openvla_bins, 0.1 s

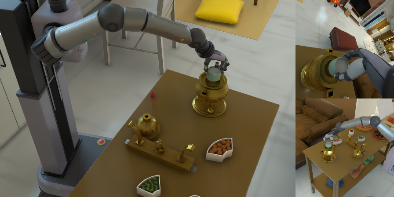R 257 -108 1393, 2 73 69, 96 -20 19, 47, tips 13 9 104, 20 68 105, 5 69 105, -9 36 47. Base. Camera 1071, -1 -73 -69

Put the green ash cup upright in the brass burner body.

128 131 131 128 128 128 104 128 128 128 128 128 128 128 128 128 128 128 128 128 128 128
